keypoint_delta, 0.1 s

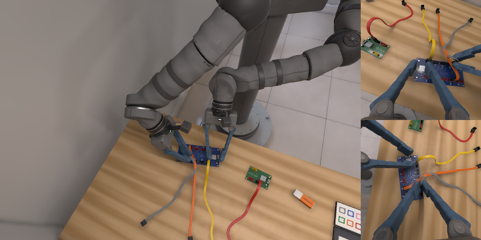R -40 683 244, 43 87 -25, -16 -20 -97, 4. L 60 703 252, -13 74 -66, -98 0 19, 24. Camera 725, -8 87 49, 100 9 0

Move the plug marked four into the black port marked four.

R499508499499498497501500506 L499517500528503500480502509
